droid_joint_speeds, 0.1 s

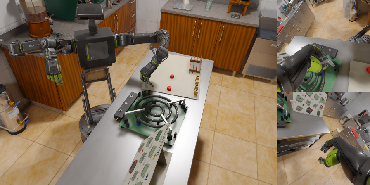R joints 129 67 -96 115 88 -85 49, 441 -282 1167, 0 0 -100, 100 0 0, 24, tips 15 28 125, 23 66 125, 6 66 125, -10 40 66, -22 39 59. L joints 115 56 -105 87 130 -82 -52, 458 263 1079, -11 11 -99, -12 99 12, 6, tips 16 -36 124, 24 -57 125, 7 -57 125, -10 -43 56, -22 -42 50. Torso joints 410. Base. Camera 1520 -183 1948, -71 26 -65, 32 95 3

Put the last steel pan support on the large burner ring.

[0.00, 0.00, 0.00, 0.01, 0.00, 0.00, 0.00, 0.75, 0.000, 0.000, 0.000, 0.000, 0.000, 0.000, 0.000, 0.000, 0.000, 0.000, 0.000, 0.000, 0.000, 0.000, 0.000, -0.13, -0.06, 0.02, 0.08, -0.01, 0.09, -0.10, 1.00, 0.000, 0.000, 0.000, 0.000, 0.000, 0.000, 0.000, 0.000, 0.000, 0.000, 0.000, 0.000, 0.000, 0.000, 0.000, 0.000, 0.000, 0.000, 0.00]
